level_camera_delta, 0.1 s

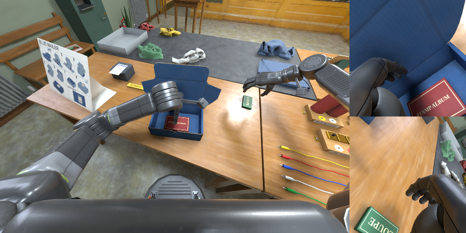R 424 441 465, 5 97 23, -93 -4 37, 76, tips 15 1 124, 21 92 125, 4 92 126, -13 92 122, -28 94 108. L 12 426 326, 0 100 1, -17 1 -98, 96, tips 15 12 123, 21 -105 124, 4 -107 125, -13 -107 121, -28 -101 104. Base. Head 0 53. Camera 549, 0 82 57, 100 0 0

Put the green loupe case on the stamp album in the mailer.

R517534517502502498501t500500500i500500500m500500500r500500500l500500500 L470496501504516500500t500499500i500501500m500500500r500500500l500497498 B500500500 E501499
